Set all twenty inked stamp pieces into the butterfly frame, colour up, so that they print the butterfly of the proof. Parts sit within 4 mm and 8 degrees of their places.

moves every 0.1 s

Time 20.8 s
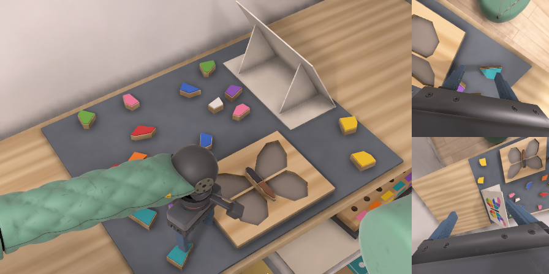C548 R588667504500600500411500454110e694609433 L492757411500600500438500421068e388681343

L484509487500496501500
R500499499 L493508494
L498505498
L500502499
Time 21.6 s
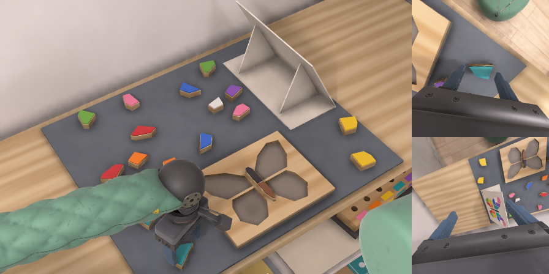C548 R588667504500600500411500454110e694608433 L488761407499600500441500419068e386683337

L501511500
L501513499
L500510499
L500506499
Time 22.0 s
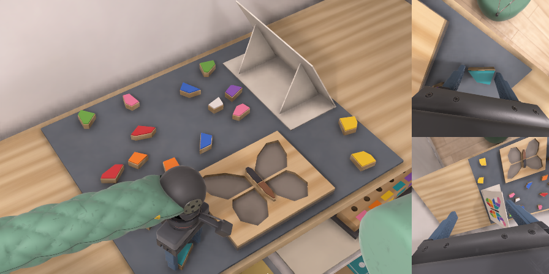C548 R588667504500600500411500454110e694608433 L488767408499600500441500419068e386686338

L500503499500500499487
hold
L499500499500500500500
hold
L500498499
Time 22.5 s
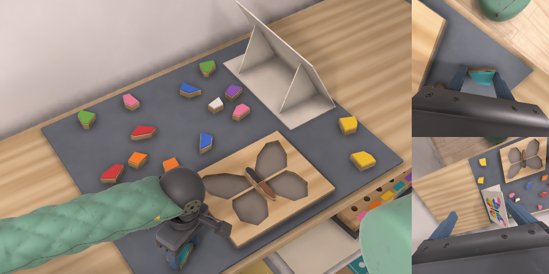C548 R588667504500600500411500454110e694608433 L488767408500600500441500419058e386687338

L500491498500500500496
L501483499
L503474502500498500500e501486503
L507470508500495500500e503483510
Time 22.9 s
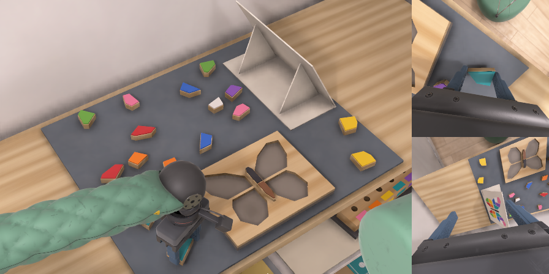C548 R588667504500600500411500454110e694608433 L489761408500600500442500418058e386684338

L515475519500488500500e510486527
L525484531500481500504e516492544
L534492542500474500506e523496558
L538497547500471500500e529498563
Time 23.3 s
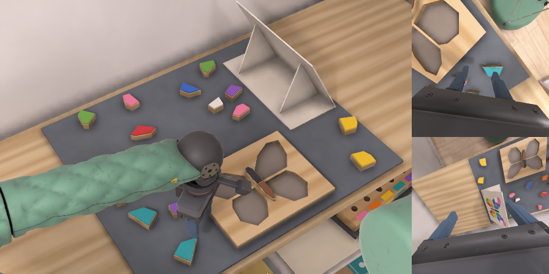C548 R588667504500600500411500454110e694608434 L498754420500600499465500406054e393679355

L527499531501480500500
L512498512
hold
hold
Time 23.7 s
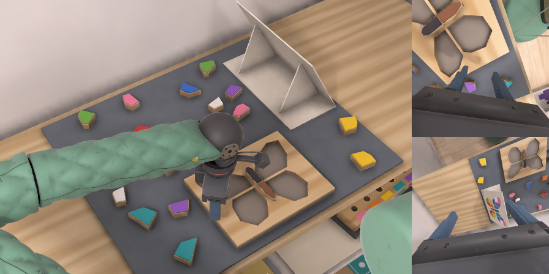C548 R588667504500600500411500454110e694608433 L505754429500600500483500402054e398678365

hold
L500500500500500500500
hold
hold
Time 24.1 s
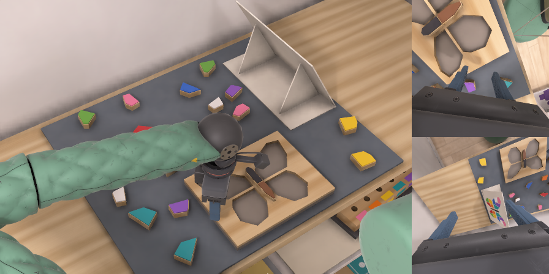C548 R588667504500600500411500454110e694608433 L505754429500600500482500402054e399678365

hold
L498499497500501500513
L494499490500503500500
L487499481500507500500
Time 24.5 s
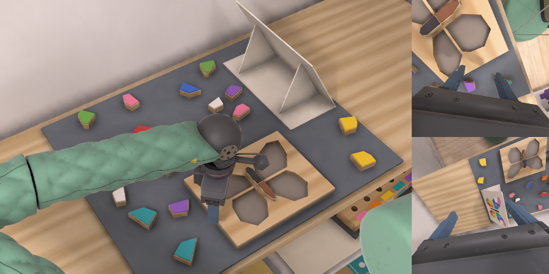C548 R588667504500600500411500454110e694608433 L505754428500600500481500402067e398678364

L476502467500513500500
L468506457500517500500e476508449
L472511461500515500500e479509454
L481513473500511500500e488510470
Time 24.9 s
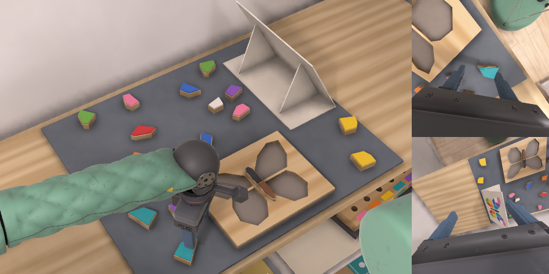C548 R588667504500600500411500454110e694608433 L493757413500600501461501408067e389681346

R501500500 L491513487e494510487
L497510496500502500500e499508497
hold
hold
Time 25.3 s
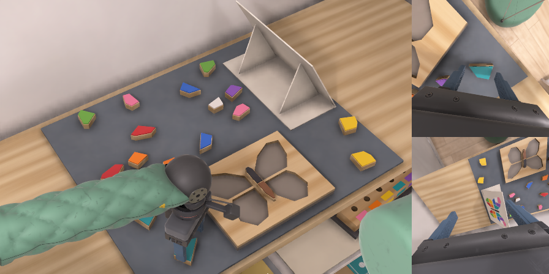C548 R588667504500600500411500454110e694609434 L491761410500600500456500410067e388683342

hold
L500499498
hold
hold
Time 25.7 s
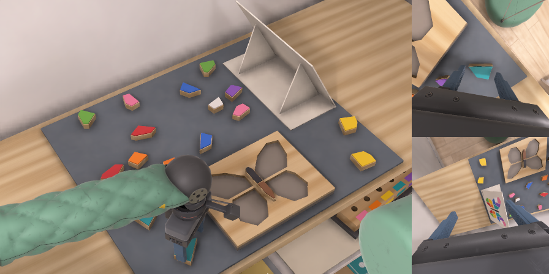C548 R588667504500600500411500454110e694609433 L491761410500600500457500410067e388683342

L500500500
hold
hold
hold
L500505498
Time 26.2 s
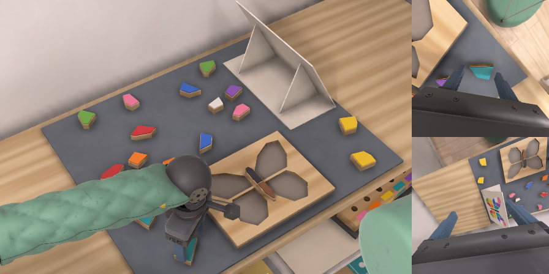C548 R588667504500600500411500454110e694609433 L491761410500600500457500410067e388683342

L501511498
L500512499
L500510499
L500506499500499500500
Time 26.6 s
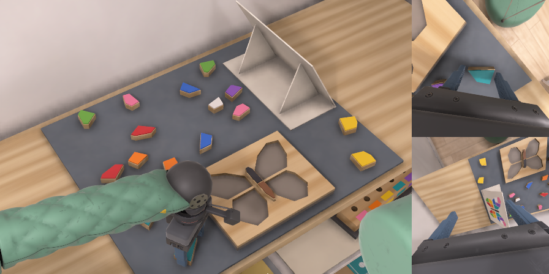C548 R588667504500600500411500454110e694609433 L491766410500600500457500410067e388686343

L500504499500499500487
L500501499500500500500
hold
hold
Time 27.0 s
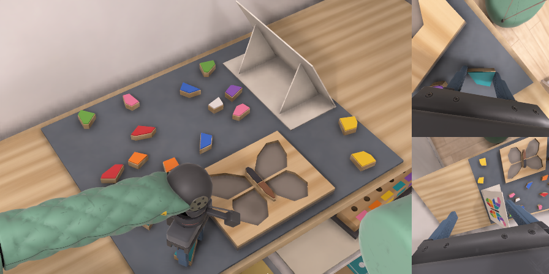C548 R588667504500600500411500454110e694609433 L491767410500600500457500410058e388687343

L499497499
L499491499
L500483499500500500496
L503474503500498500500
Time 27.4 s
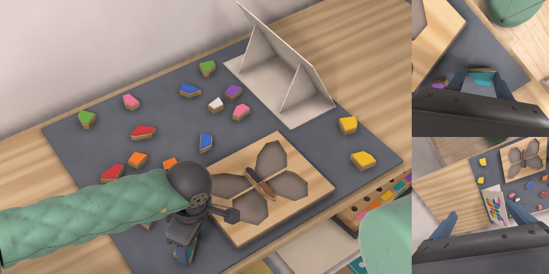C548 R588667504500600500411500454110e694609433 L491764410500600500457500410058e388686343

L508470509500494500500e506483513
L518475522500487500500e514484532
L529483536500480500500e522489550
L538492549500474500500e529497563
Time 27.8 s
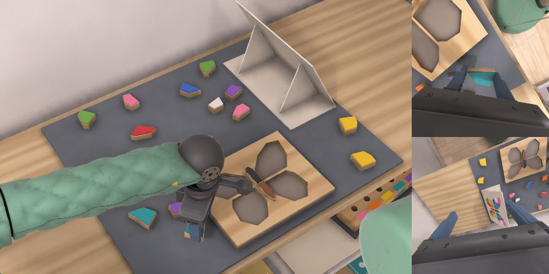C548 R588667504500600500411500454110e694609433 L498755419500600500473500404058e393679354

L544496557500469500500e537499570
L546499559501468500500e540501567
L548499560501466500500e546502566
L546499557501467500500e546503559
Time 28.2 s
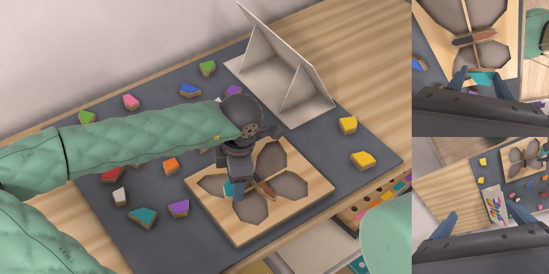C548 R588667505500600500411500454110e694609433 L518754444500600499520499402058e410678383

R499497497 L542499553501470500500e544505551
L534501543502476500500e536506539
L523504530501483500500e528508528
L511507515501491500500e515508515
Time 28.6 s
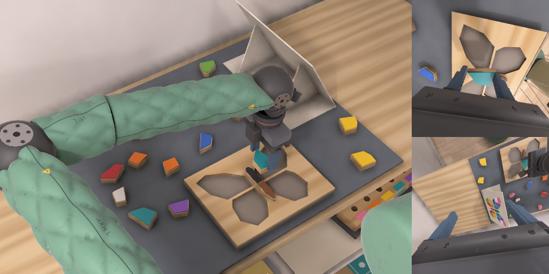C548 R588667504500600500411500454110e693608433 L532755462500600499553500415058e426678399

L503509505
L500508500501499499500
L500505499
L500502499
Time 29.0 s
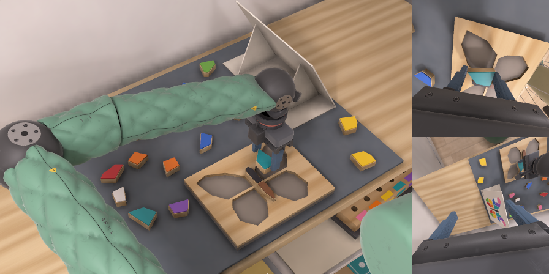C548 R588667504500600500411500454110e694608433 L533759464500600500555500417058e427681400

hold
hold
hold
hold
hold
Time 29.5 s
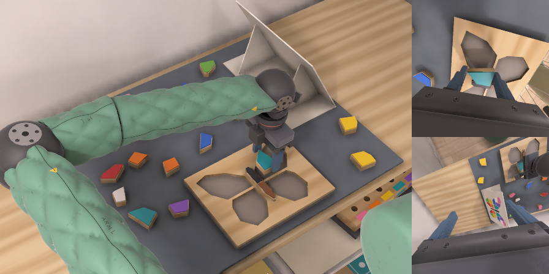C548 R588667504500600500411500454110e694608433 L534759464500600500555500417058e427681401

L499498498
hold
L499498498
hold
hold
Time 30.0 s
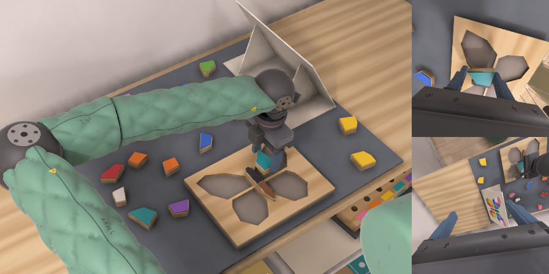C548 R588667504500600500411500454110e694608433 L533759464500600500555500417058e426681400

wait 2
L501499500
L502500500
L501501500
L500502499
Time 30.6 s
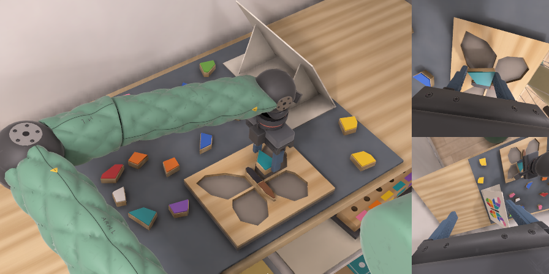C548 R588667504500600500411500454110e694608433 L534759464500600500555500417058e427681401

L499503499
L499503498
L500503498
L500504498
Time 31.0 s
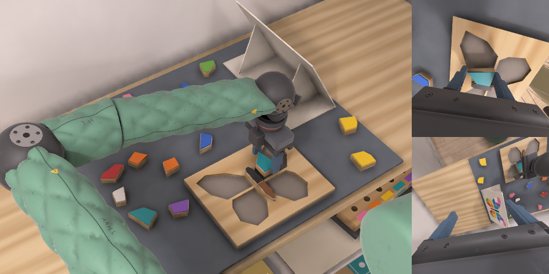C548 R588667504500600500411500454110e694608433 L534761464500600500555500417058e427682401

L500504499
L499504499
L499504498
L499503497
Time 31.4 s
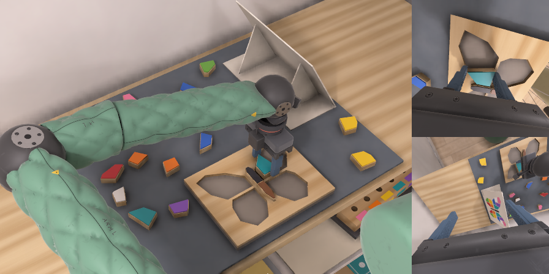C548 R588667504500600500411500454110e694608433 L534764464500600500555500417058e427684401

L499502496
L499500497
hold
hold
L500498498500500500510
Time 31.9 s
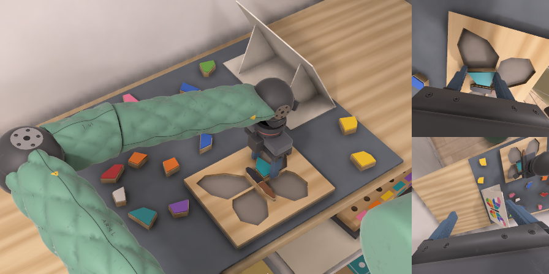C548 R588667504500600500411500454110e694608433 L533764463500600500555500417058e427684401

L500498498500500500505
hold
hold
L499496499
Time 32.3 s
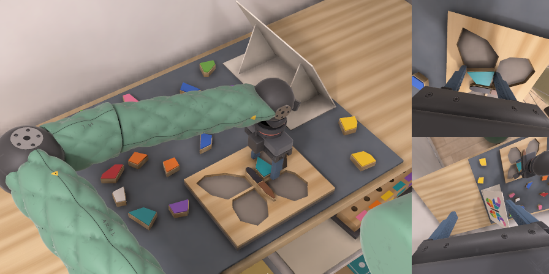C548 R588667504500600500411500454110e694608433 L533764463500600500555500417063e427684401

L499492499
L498486501500501500500
L496481505500503500500
L489482516500508500475
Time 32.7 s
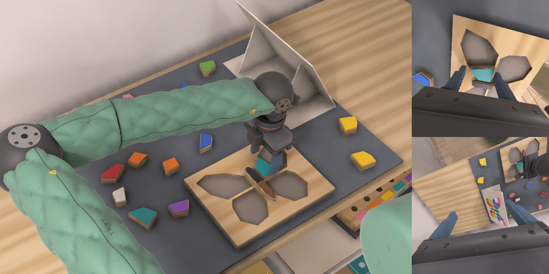C548 R588667504500600500411500454110e694608433 L533760464500600500554500416063e426682400

L479487530500514500500
L469492544500521500500e503502503
L462496554500526500500
L459498559501528500500
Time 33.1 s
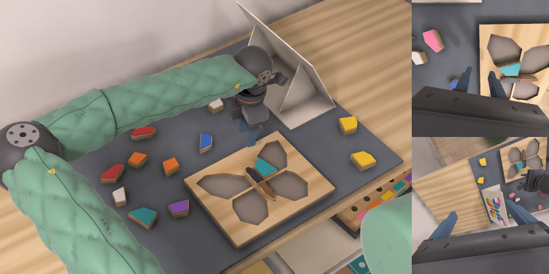C548 R588667504500600500411500454110e693608433 L521756482500600499529499404038e426681400

L457499561501530500500
L457498561501530500500
L457498562501530501500
L460500558501528501500
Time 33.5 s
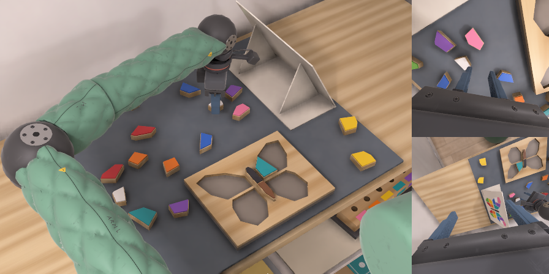C548 R588667504500600500411500454110e694608433 L504756508500600499486499401038e431685405

L462502555501527500500
L468506545501522500500
L478508529501515501500
L488508515501508501500
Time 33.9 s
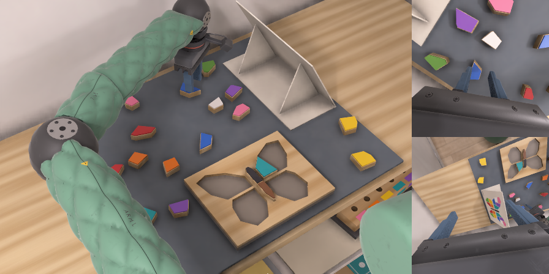C548 R588667504500600500411500454110e694608433 L491759527500600499456499410038e440690411

L495507505
L499504500
hold
hold
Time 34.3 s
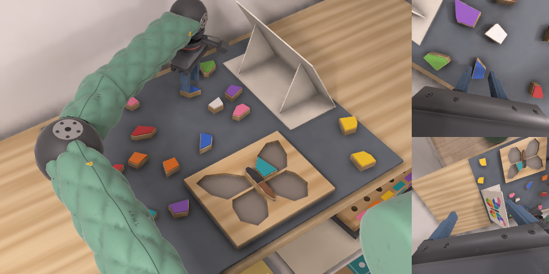C548 R588667504500600500411500454110e694608433 L490761529500600500454500411038e441691412

hold
hold
L499504499
L499510499
L499513499
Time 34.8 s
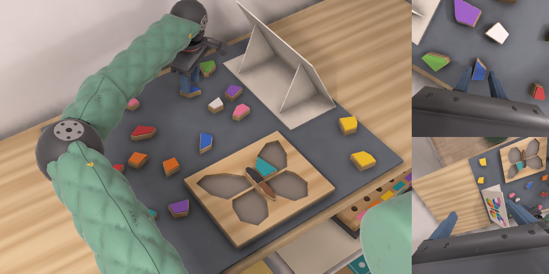C548 R588667504500600500411500454110e694608433 L490764529500600500454500411038e441693412

L500510499e509507506
L500506498e509506506
L500502498500501500487
hold
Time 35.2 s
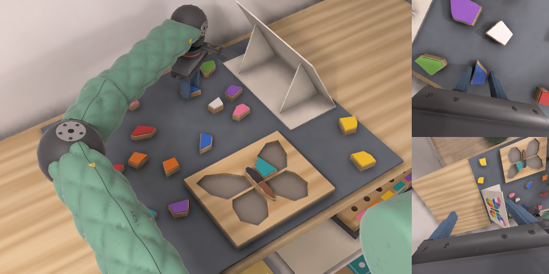C548 R588667504500600500411500454110e694608433 L490767529500600500453500412036e441693412

hold
hold
L500498499
L500492499500499500496
L500483498
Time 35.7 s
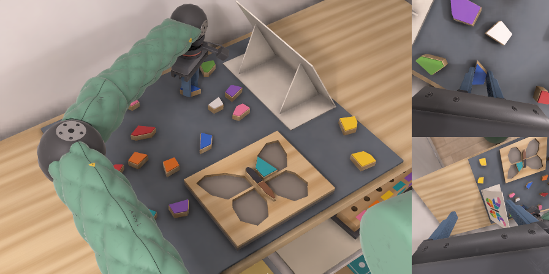C548 R588667504500600500411500454110e694608433 L490766529500600499453499411027e441693412

L503473495501498500500
L508468489501496500500
L518473477500490500500
L530482464499483500500
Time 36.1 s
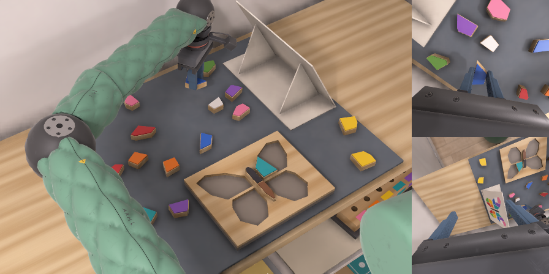C548 R588667504500600500411500454110e694608433 L495755522500600500463500407027e438687410

L540491453500477500500
L546496446500474499500
L549499444500473499500e494496495
L550499442499472499500e498495498
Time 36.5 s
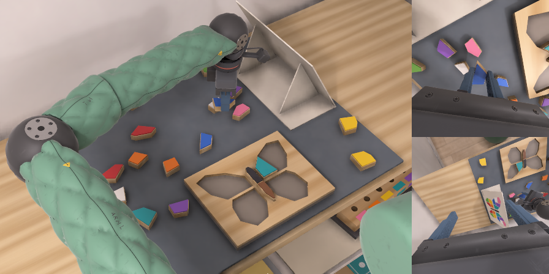C548 R588667504500600500411500454110e694608433 L514754501500600501500501400027e432683405

L551498441499472500500e501494500
L550499441499472500500e503497502
L549499443500472499500e507496505
L545500448500474499500
